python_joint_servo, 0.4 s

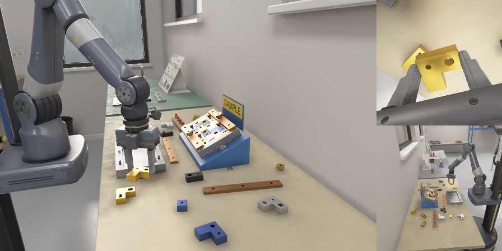R joints 40 31 103 0 45 -100, 356 -249 89, 1 -1 -100, 86 -50 1, 55. Torso joints 537. Base. Camera 320 -981 457, 22 92 -32, 97 -25 -3
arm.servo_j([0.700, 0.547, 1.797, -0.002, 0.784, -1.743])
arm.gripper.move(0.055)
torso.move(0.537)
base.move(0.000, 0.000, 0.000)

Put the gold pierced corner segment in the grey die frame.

arm.servo_j([0.366, 0.449, 1.959, 0.004, 0.729, -1.021])
arm.gripper.move(0.045)
